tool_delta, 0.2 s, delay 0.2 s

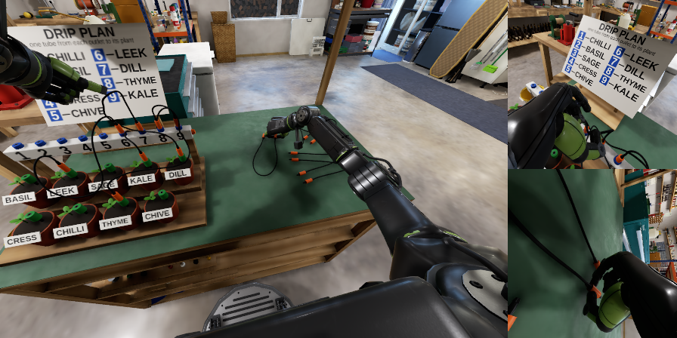R 100 485 637, 8 85 53, -99 0 17, 1, tips 17 35 106, 20 57 108, 7 45 62, -10 43 56, -22 42 51. L -361 167 396, 27 72 64, 92 0 -38, 19, tips 17 -24 106, 17 -71 108, 6 -44 74, -10 -40 66, -22 -39 60. Base. Camera 490, 0 74 67, 100 0 0

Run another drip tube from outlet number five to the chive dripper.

R482501451478500514499t503507497i500493496m500500500r500500500l500500499 L500500499500500500501t500501500i500499500m500500499r500500500l500501500 B500500500
